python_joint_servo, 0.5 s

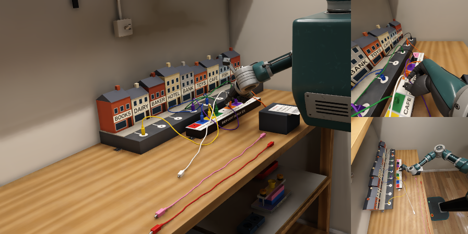R joints 70 65 -95 92 19 -67 159, 627 -449 82, 69 -1 -72, 1 -100 3, 0, tips 15 36 124, 16 57 125, 6 45 63, -10 43 55, -22 42 50. Torso joints 693. Base. Camera -221 846 550, 62 -71 -32, -77 -64 -8
arm.servo_j([1.222, 1.134, -1.654, 1.601, 0.328, -1.172, 2.780])
arm.gripper.move(0.000)
arm.move_thumb(0.015, 0.036, 0.124)
arm.move_index(0.016, 0.057, 0.125)
arm.move_middle(0.006, 0.045, 0.063)
arm.move_ring(-0.010, 0.043, 0.055)
arm.move_little(-0.022, 0.042, 0.050)
torso.move(0.693)
base.move(0.000, 0.000, 0.000)

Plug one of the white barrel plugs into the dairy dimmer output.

arm.servo_j([1.198, 1.072, -1.640, 1.493, 0.350, -1.115, 2.771])
arm.move_thumb(0.017, 0.049, 0.119)
arm.move_index(0.018, 0.043, 0.120)
arm.move_ring(-0.010, 0.043, 0.056)
arm.move_little(-0.021, 0.042, 0.051)
